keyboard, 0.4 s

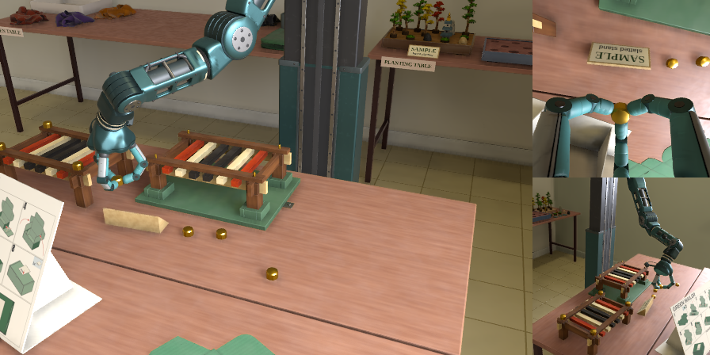R -332 575 1044, 0 100 0, 75 0 -66, 21, tips 0 -21 136, 16 9 135, -16 9 135. Base. Camera 1466, 0 47 88, 100 0 0

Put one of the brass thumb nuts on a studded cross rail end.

> x15 B -86 0 0.0
